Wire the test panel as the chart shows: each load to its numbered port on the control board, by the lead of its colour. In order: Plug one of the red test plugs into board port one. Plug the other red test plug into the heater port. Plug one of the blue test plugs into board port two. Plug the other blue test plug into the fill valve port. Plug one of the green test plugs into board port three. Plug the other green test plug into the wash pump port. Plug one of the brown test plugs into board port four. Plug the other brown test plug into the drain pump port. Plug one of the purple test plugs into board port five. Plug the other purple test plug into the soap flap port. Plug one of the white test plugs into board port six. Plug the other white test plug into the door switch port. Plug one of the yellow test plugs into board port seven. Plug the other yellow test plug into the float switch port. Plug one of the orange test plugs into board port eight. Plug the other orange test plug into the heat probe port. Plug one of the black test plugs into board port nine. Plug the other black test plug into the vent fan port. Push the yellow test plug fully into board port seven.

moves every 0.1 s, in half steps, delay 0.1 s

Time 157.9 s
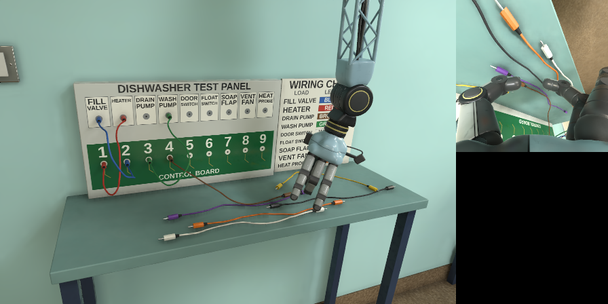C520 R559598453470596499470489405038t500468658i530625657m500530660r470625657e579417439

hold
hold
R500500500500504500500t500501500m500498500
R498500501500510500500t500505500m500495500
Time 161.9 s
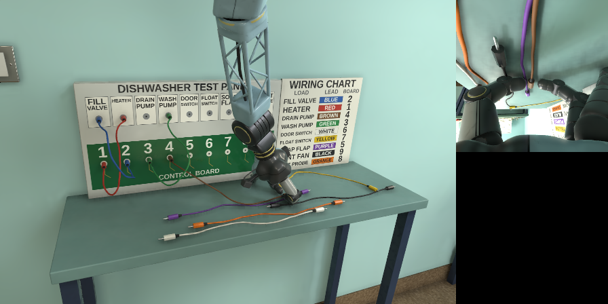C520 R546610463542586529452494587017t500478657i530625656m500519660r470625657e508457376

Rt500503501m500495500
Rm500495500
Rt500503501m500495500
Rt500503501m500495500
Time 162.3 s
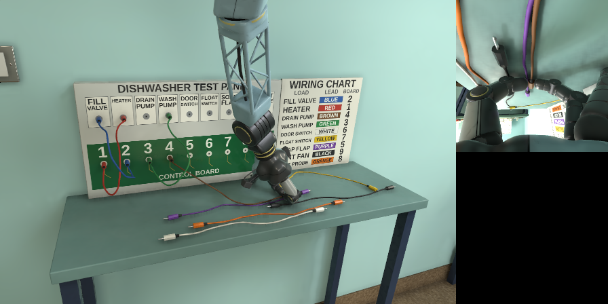C520 R546610463542586529452494588009t500481657i530626656m500513660r470625657e508457376

Rt500504501m500501500
hold
Rt500504501
Rt500504501
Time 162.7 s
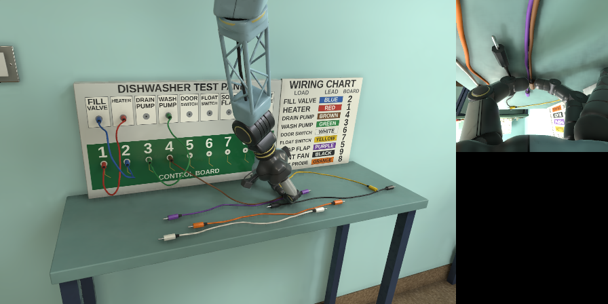C520 R546610463542586529452494588008t500484657i530626656m500515660r470625657e508457376

Rt500504501
R498504501t500504501
R498498501t500504500
R499486503t500504500
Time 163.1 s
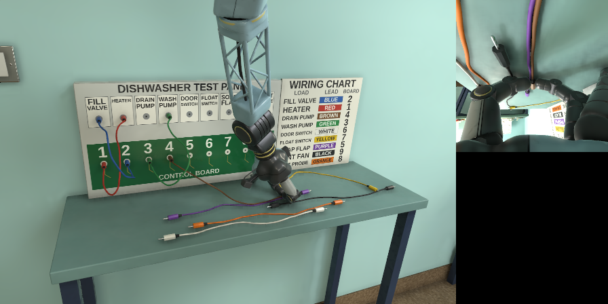C520 R545610463542586529452494587006t500486658i530625656m500516661r470625657e508456376

R501474502t500502498i500498502m500494497r500498501
R502458499t500502498i500495504m500493497r500496503
R502444499t500503497i500493506m500492496r500493506
R500454500i500492506m500492496r500494505
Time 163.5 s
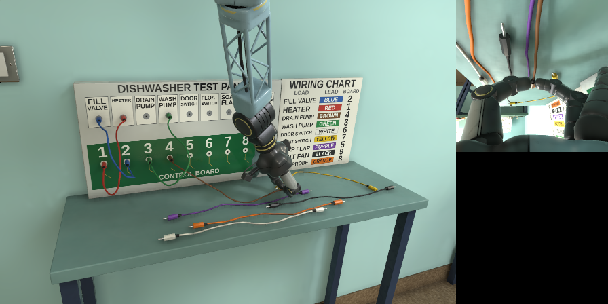C520 R546602464542586530452493587005t500486658i530620661m500515660r470621660e509449375

R500480500i500492506m500491496r500492506
Rt500505496i500492506m500490495r500492506
Ri500492505r500492505
Rt500506496i500492505m500489494r500492505
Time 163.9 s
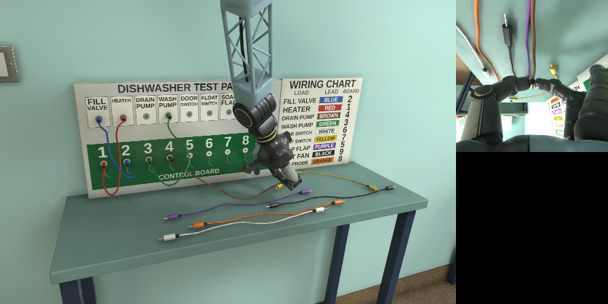C520 R545599463542586529452494587005t500486658i530612667m500515660r470612667e510447374

R499498498500498500500t500507496i500493504r500492505
R497494495500496500500i500492505m500488494r500492505
R490490488500492500500t500508495i500492504m500487493r500492504
R480482475500486500500
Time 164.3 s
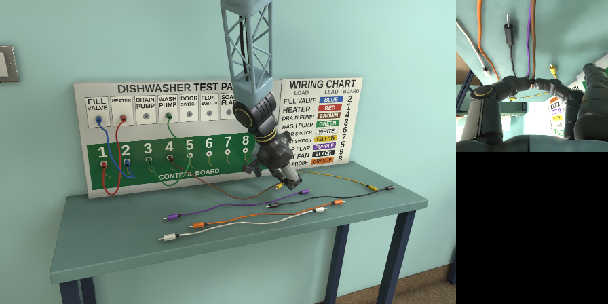C520 R545598462541586531449494586005t500486658i530601673m500514660r470601673e510446372

R467472459500480500500i500495502r500495502
R457460442500472500500
R447452432500464500500i500497501r500497502
R441446421500458500500i500498501m500486492r500498501
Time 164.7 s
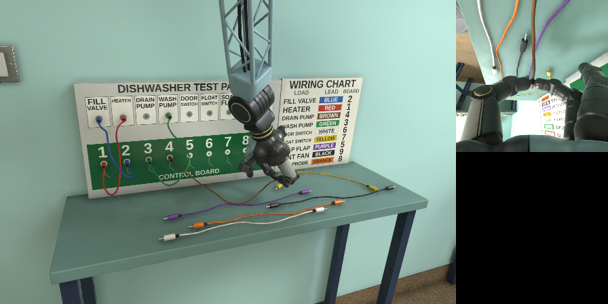C520 R536591452534586538433494574005t500486658i530596675m500514660r470596675e510436359

R436442417500456500500t500510493m500483490
R434440414498456501500t500511493m500482490
R432438415498456501500t500512493i500501500m500482489r500501499
R431438421500454500500t500512492i500503499m500481488r500503499
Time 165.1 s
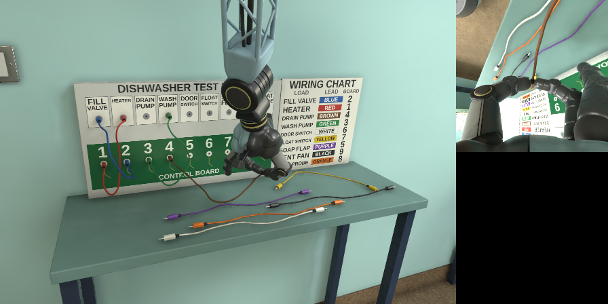C520 R522578434519587546413493549005t500486658i530595676m500514660r470595676e516421339

R428438427500454500500t500513492i500504498m500480488r500504498
R421438439498454501500r500504498
R416438461498454501500t500513491i500503499m500479487
R412440487498454501500t500514491m500478486
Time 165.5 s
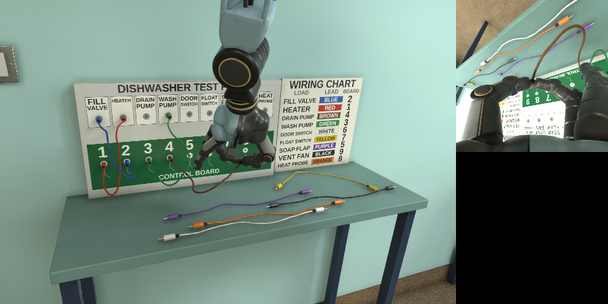C520 R505565421502587549402493516005t500486659i530600674m500514660r470599674e525408327

R405444510498458501500
R405448536498462501500t500515490i500499500m500477485
R404452554499464503500m500476485r500499501
R407454563499466503500i500498501m500476484r500498501
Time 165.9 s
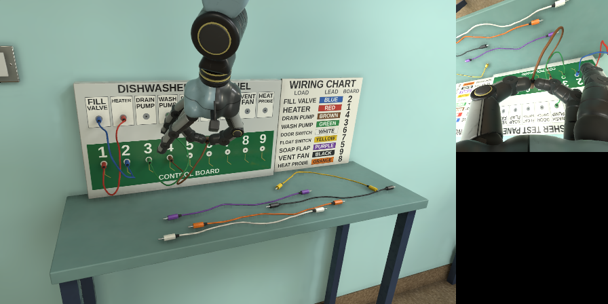C520 R484554427488588547401493487005t500486659i530599674m500514660r470600674e531399338

R412458567499470503500t500516489i500498501m500475483
R414460570498470501500i500497501r500498501e519488597
R415464568498470501500t500517488i500497501m500474482r500498501e514498590
R419478563499474503500
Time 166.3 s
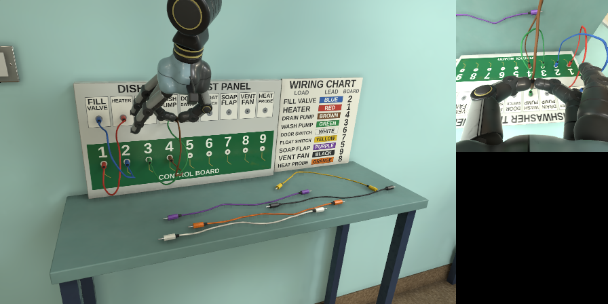C520 R465546440478588542406493465005t500486659i530596675m500514660r470597675e534397357

R427494558499478503500
R442516551499482503500i500499501r500498501
R456530542499488503500
R472540527
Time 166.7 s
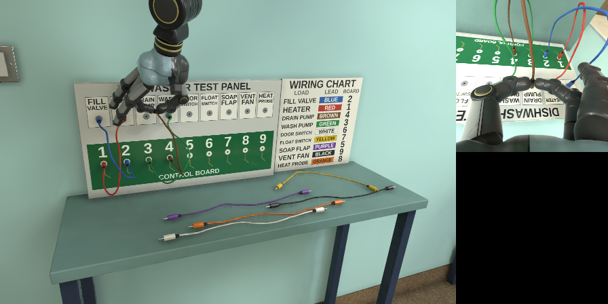C520 R452548451472588539412493453005t500486659i530596676m500514660r470596676e532403372

R484538515
R494530509
R499516506t500514491i500498501m500478487r500498501
R501508502t500510493i500495502m500484490r500494502
